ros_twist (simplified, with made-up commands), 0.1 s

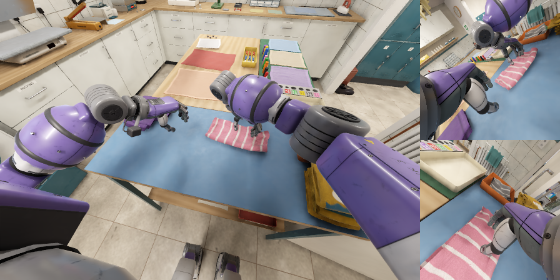R 533 -44 54, 0 1 -100, 1 -100 -1, 52, tips 15 13 125, 21 81 126, 4 80 126, -13 81 121. L 435 199 133, 21 -15 -97, -79 55 -26, 40, tips 15 -19 124, 21 -74 125, 4 -74 125, -13 -75 122. Base. Camera 121 16 501, 58 13 -80, 21 -98 0

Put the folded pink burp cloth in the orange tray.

right_twist: {linear: {x: -0.003, y: 0.041, z: -0.075}, angular: {x: -0.08, y: -0.02, z: -0.24}}
right_gripper: {position: 0.052}
right_thumb: {thumb_x: 0.000, thumb_y: 0.000, thumb_z: 0.000}
right_index: {index_x: 0.000, index_y: 0.000, index_z: 0.000}
right_middle: {middle_x: 0.000, middle_y: 0.000, middle_z: 0.000}
right_ring: {ring_x: 0.000, ring_y: 0.000, ring_z: 0.000}
left_twist: {linear: {x: 0.000, y: 0.000, z: 0.000}, angular: {x: 0.00, y: 0.00, z: 0.00}}
left_gripper: {position: 0.040}
left_thumb: {thumb_x: 0.000, thumb_y: 0.000, thumb_z: 0.000}
left_index: {index_x: 0.000, index_y: 0.000, index_z: 0.000}
left_middle: {middle_x: 0.000, middle_y: 0.000, middle_z: 0.000}
left_ring: {ring_x: 0.000, ring_y: 0.000, ring_z: 0.000}
cmd_vel: {linear: {x: 0.000, y: 0.000}, angular: {z: 0.00}}
